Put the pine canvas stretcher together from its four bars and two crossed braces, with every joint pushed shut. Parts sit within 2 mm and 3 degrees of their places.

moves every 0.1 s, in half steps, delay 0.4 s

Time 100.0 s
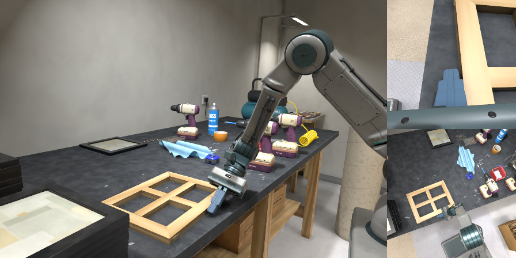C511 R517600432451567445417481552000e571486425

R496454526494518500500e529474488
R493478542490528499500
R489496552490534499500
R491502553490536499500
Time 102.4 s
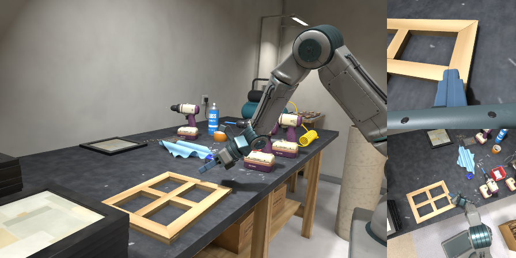C511 R509589489423561518532514594000e577483430

R498558514498510499500
R499548504
R500530500
hold
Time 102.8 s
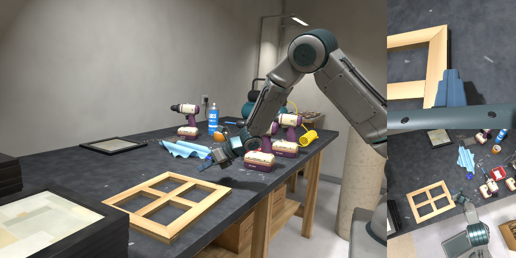C511 R509594497428563529551519584000e573487431

hold
hold
R498508490500502500500
R496508480
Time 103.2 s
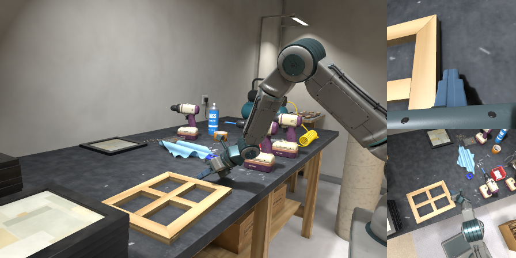C511 R509600498429563530552519583000e569491433

R494508479
R493508486
R492508488
R492508488
R494508492
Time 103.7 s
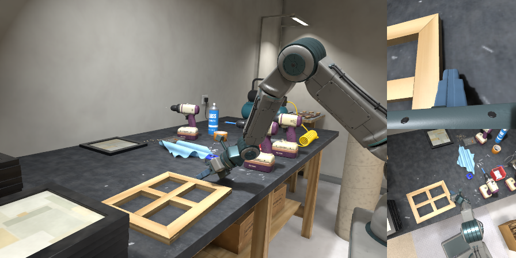C511 R508600495429563531553519583000e569491430

hold
R502508504
R505508507
R505508507
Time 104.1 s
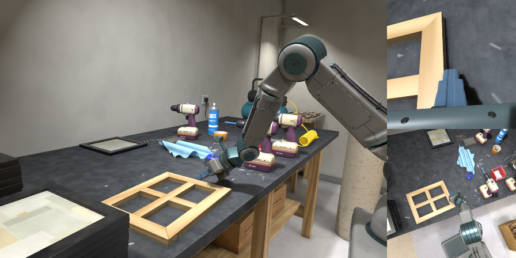C511 R507600493429563531553519583000e568490429

hold
hold
hold
hold
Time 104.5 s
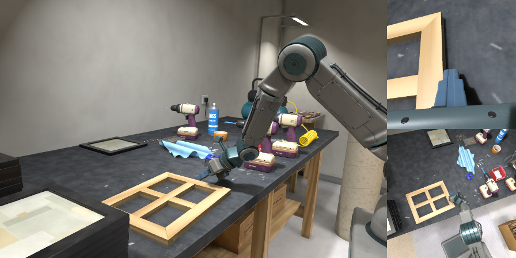C511 R507600494429563531553519583000e569491429

R500504500
R500486500
R501462496
R505444483
R503436466500500500540
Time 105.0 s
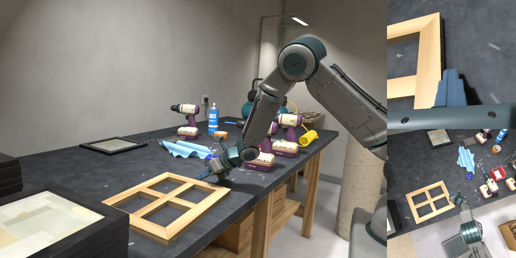C511 R507600494429563531553519583000e569490429

R504436450500500500540
R504440440500500500540
R506446439500500500540
R506450441499500502540
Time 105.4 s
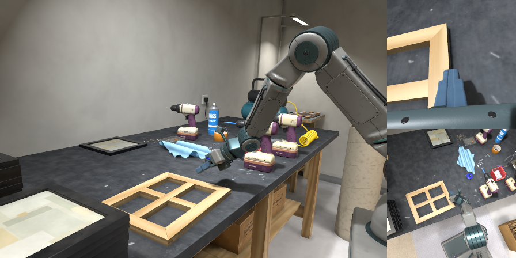C511 R508587491429563531553519583009e577482425

R505460451497500500532
R503470463
R501488480500500500500
hold
